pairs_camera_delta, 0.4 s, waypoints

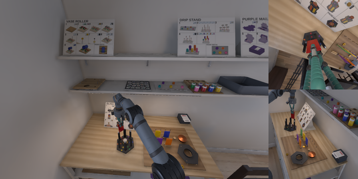R -126 337 854, 0 88 47, 38 -43 82, 9. Base. Camera 918, 0 -88 -47

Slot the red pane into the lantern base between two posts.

position x=+0 y=+51 z=+27 grip=-9
